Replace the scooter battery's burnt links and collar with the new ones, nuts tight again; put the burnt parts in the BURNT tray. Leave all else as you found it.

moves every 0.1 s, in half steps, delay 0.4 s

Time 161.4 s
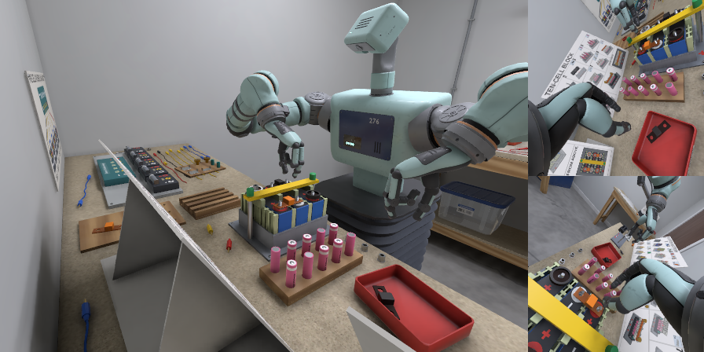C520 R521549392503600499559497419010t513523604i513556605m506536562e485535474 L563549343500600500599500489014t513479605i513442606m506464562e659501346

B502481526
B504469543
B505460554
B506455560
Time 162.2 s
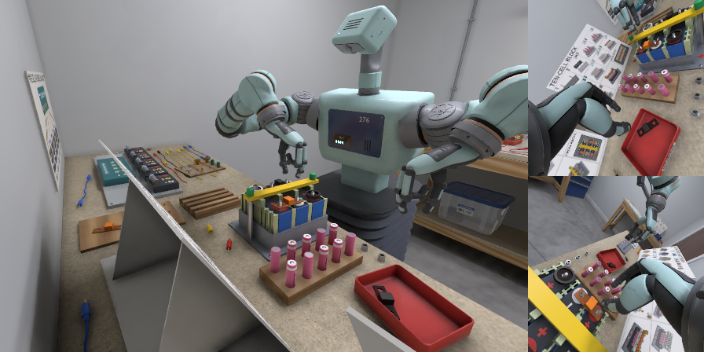C520 R522549392503600499570497429014t513520604i512558606m506536562e476535469 L571549350500600500600500503014t513479605i513442606m506464562e664501362

hold
hold
hold
hold
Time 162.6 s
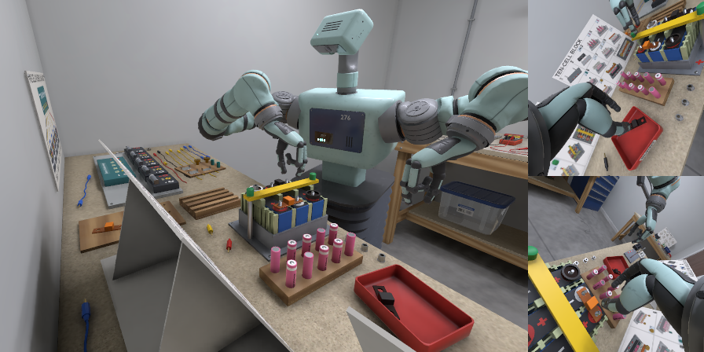C520 R522550392504600500580497440014t513520604i512558606m506536562e466535460 L576549357500600500598500519014t513479605i513442606m506464562e668501386

hold
hold
hold
hold
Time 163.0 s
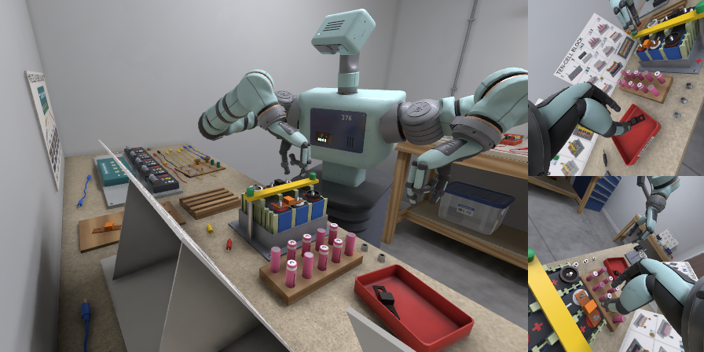C520 R524549391503600500580498440014t513520604i512558606m506536562e465535459 L579550357500600500598500519014t513479605i513442606m506464562e669501388

hold
hold
R498468504
R490440504t500498500i500502500
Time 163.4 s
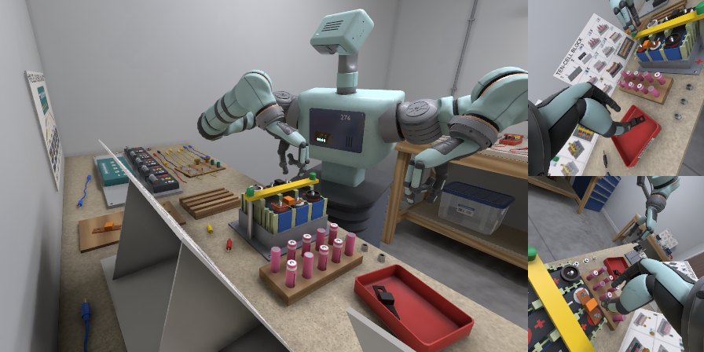C520 R523549391503600500580497440014t513520604i512558606m506536562e465535459 L578549357500600500598500519014t513479605i513442606m506464562e668501388

R456438506498506504500t500494500i500506500
R418448507496512506500
R394468508494514506500
R382488508492516508500
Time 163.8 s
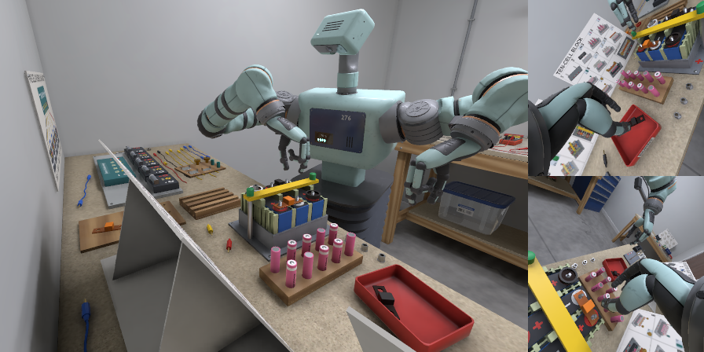C520 R523545391503600500580497440014t513520604i512558606m506536562e465533458 L578549357500600500598500519014t513479605i513442606m506464562e668501388

R378498508494516510500
R380498508494516510500
R382496508494516510500
R382498508494516510500e485508531
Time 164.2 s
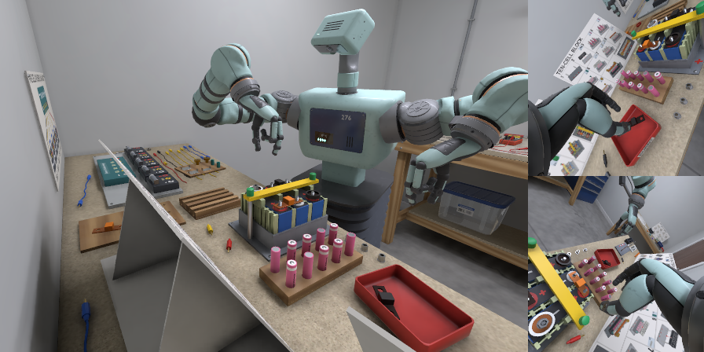C520 R504536392499600496575498434022t512515604i512564606m506536562e459526465 L578549357500600500598500519014t513479605i513442606m506464562e668501388

R382498508494516510500
R380498508494516510500
R382496508492516510500
R382498506492516510500
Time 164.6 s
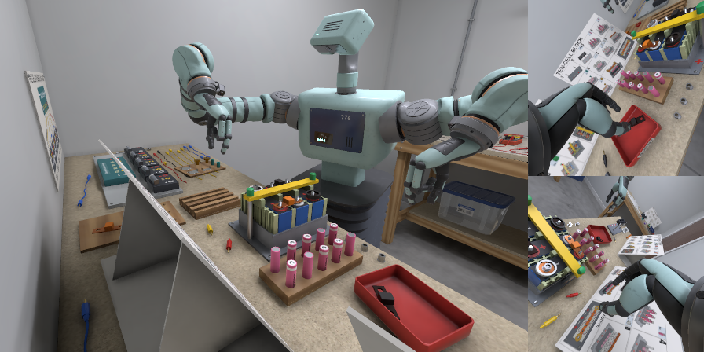C520 R477536393491599492566500425023t512515604i512564606m506536562e454526475 L578549357500600500598500519014t513479605i513442606m506464562e668501388

R382498506494516510500
R382498506494518510500
R382500506494518510500
R384504506492516512500
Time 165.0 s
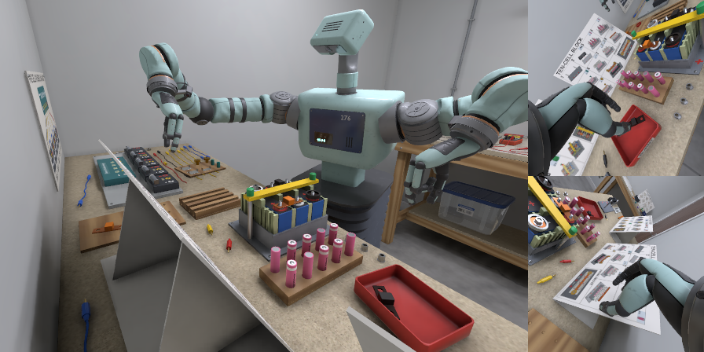C520 R450536394483598489557501418023t512515604i512564606m506536562e451526480 L578549357500600500598500519014t513479605i513442606m506464562e668501388

R400532506494514510500
R420564505496512508500
R452592502496508506500
R484610501
